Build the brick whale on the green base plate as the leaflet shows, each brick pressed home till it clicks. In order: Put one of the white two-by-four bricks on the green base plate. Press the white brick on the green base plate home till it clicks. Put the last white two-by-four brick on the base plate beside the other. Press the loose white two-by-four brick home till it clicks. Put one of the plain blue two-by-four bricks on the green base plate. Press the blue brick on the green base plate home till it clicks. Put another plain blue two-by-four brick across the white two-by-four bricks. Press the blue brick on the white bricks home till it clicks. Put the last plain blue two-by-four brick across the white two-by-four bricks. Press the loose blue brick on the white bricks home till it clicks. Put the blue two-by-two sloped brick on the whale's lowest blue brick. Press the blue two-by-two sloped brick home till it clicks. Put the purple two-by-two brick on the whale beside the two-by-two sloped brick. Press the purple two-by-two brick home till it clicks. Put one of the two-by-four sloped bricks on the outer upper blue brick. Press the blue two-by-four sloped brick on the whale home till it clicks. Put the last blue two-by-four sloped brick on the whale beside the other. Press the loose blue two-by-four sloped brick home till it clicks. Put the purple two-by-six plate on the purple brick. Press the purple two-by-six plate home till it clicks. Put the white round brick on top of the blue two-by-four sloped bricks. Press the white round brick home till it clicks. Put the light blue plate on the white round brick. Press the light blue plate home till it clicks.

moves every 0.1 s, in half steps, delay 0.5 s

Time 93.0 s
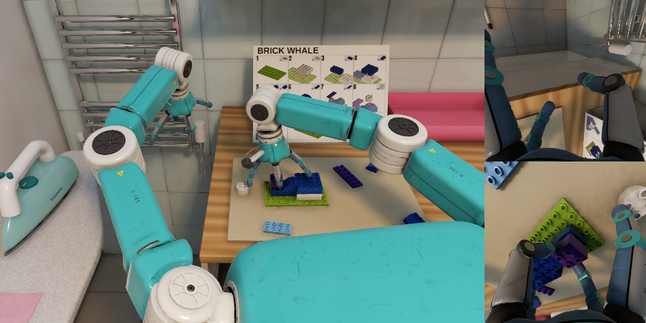C535 R521652445519598502500498600027t500481623i575500622m500521623r425500622e576607413 L458633482496593535435470570046t500530623i596500608m500470623r404500609e441601396

R500496500500502500500
R501496497
R500498496499502498500
R499500498
R499502498
hold
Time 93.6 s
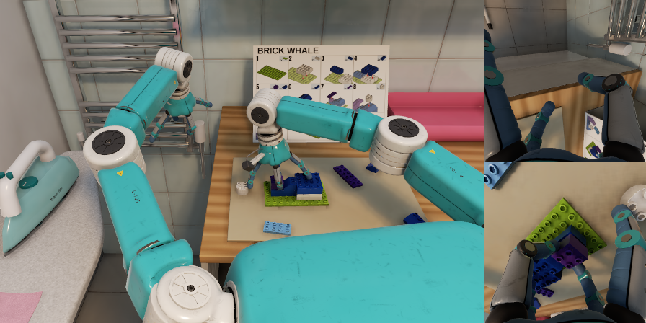C535 R521654445519598502500498600027t500481623i575500622m500521623r425500622e576607414 L458633482496593535435470570046t500530623i596500608m500470623r404500609e441601396

hold
hold
Rt500505498m500493497
Rt500499500m500499500
Rt500498500m500501500
